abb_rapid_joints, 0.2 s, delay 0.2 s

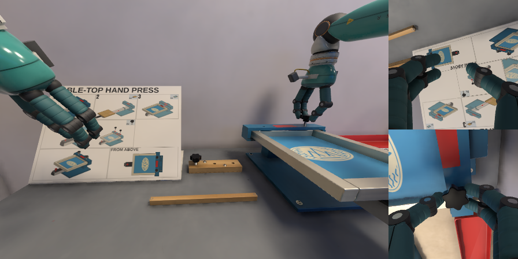R joints 87 60 -61 53 -93 96 -163, 596 -398 993, 0 1 -100, 100 -10 0, 25, tips 0 -20 145, 12 23 146, -12 22 146. L joints 65 71 -42 135 68 -87 -37, 431 193 996, 46 -11 -88, 36 93 7, 34, tips 0 26 145, 12 -25 146, -12 -25 146. Torso joints 473. Base. Camera 201 -5 1071, 96 -5 -29, -5 -100 0
T_ROB_R: MoveAbsJ [87.1,60.0,-61.1,52.6,-92.8,96.2,-163.1], vmax, fine, tool0;
T_ROB_R: g_MoveTo 25.3;
T_ROB_R: Set_thumb [0.0,-19.9,145.2];
T_ROB_R: Set_index [11.5,22.5,146.3];
T_ROB_R: Set_middle [-11.5,22.5,146.2];
T_ROB_L: MoveAbsJ [65.0,71.3,-42.1,135.2,67.6,-86.6,-37.2], vmax, fine, tool0;
T_ROB_L: g_MoveTo 33.9;
T_ROB_L: Set_thumb [0.0,26.4,145.2];
T_ROB_L: Set_index [11.5,-24.7,146.4];
T_ROB_L: Set_middle [-11.5,-24.6,146.3];
Set_torso [473.1];
Set_base [0.0,0.0,0.0];

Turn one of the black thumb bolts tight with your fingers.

T_ROB_R: MoveAbsJ [87.1,59.5,-60.6,52.0,-93.2,96.5,-109.0], vmax, fine, tool0;
T_ROB_R: g_MoveTo 10.0;
T_ROB_R: Set_thumb [0.0,6.6,132.3];
T_ROB_R: Set_index [11.5,1.5,138.3];
T_ROB_R: Set_middle [-11.5,1.3,138.7];
T_ROB_L: g_MoveTo 34.1;
T_ROB_L: Set_thumb [0.0,25.6,145.1];
T_ROB_L: Set_index [11.5,-24.4,146.3];
T_ROB_L: Set_middle [-11.5,-24.3,146.2];
Set_base [0.0,-0.1,0.0];
